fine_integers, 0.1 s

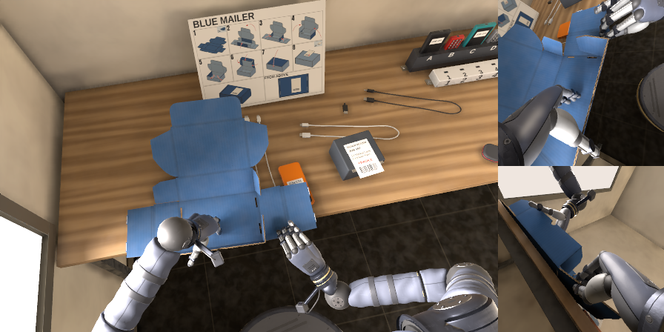R 406 -86 822, 96 11 -24, 17 43 89, 0, tips 16 37 124, 21 50 126, 4 47 123, -11 44 120, -28 88 110. L 450 126 837, -17 24 -96, -55 78 29, 96, tips 15 14 123, 21 -106 124, 4 -106 125, -12 -107 122, -28 -103 103. Base. Camera 189 93 1777, 42 -16 -89, -37 -93 -1
40635,-8578,82162,9466,16552,8766,0,1585,3651,12367,2086,5008,12556,360,4741,12345,-1148,4363,11983,-2799,8787,10968,44961,12620,83715,9085,-28840,-4294,9600,1508,1364,12252,2146,-10552,12430,437,-10639,12546,-1247,-10655,12184,-2759,-10261,10321,0,0,0

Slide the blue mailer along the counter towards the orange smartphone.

40646,-8582,82151,9448,16576,8744,0,1588,6214,11195,1883,2965,11547,469,4354,12114,-1116,4213,11906,-2793,8886,10967,45049,12219,83603,8840,-28939,-4309,9600,1502,1266,12347,2148,-10560,12437,435,-10653,12546,-1245,-10668,12181,-2780,-10356,10292,-2,-3,2
